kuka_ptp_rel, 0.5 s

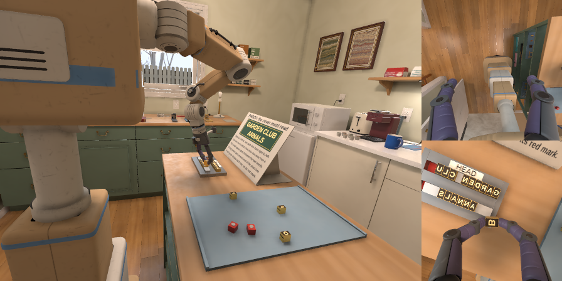R joints 74 63 -116 112 -63 -36 -62, 269 -467 80, 8 -28 -96, -94 -34 2, 18, tips 0 -18 145, 0 17 146. L joints 123 2 -105 78 -84 34 -105, 400 89 402, 0 0 -100, 0 -100 0, 126, tips 0 75 146, 0 -74 147. Torso joints 693. Base. Camera -535 -234 416, 92 -28 -27, -28 -96 6

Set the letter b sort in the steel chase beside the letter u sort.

R: PTP_REL {A1 2.90, A2 3.57, A3 -0.90, A4 -16.26, A5 20.48, A6 14.73, A7 -64.47}
R: GRIP(2.8)
L: PTP_REL {A1 -0.01, A2 0.07, A3 -0.02, A4 0.01, A5 0.01, A6 -0.01, A7 -0.05}
